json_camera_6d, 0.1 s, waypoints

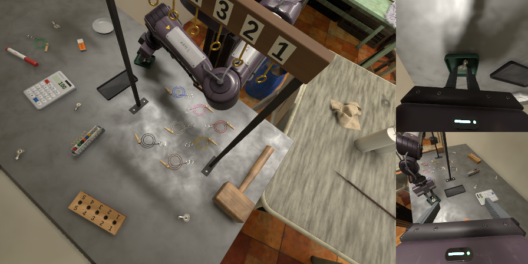R -417 -480 561, 23 92 31, -85 34 -40, 110. L -235 -321 799, -56 13 82, -41 82 -40, 21. Base. Camera 669, 15 -37 -92
{"right": {"position": [-0.417, -0.480, 0.561], "rotation": [0.478, 0.168, -0.862, -0.848, 0.344, -0.403], "gripper": 0.110}, "left": {"position": [-0.235, -0.321, 0.799], "rotation": [0.724, 0.559, 0.403, -0.408, 0.819, -0.402], "gripper": 0.021}, "base": [0.000, 0.000, 0.000]}

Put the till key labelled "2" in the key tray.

{"right": {"position": [-0.418, -0.479, 0.561], "rotation": [0.479, 0.168, -0.862, -0.848, 0.343, -0.404], "gripper": 0.110}, "left": {"position": [-0.235, -0.320, 0.801], "rotation": [0.720, 0.566, 0.402, -0.416, 0.815, -0.403], "gripper": 0.029}, "base": [0.001, 0.000, -0.001]}
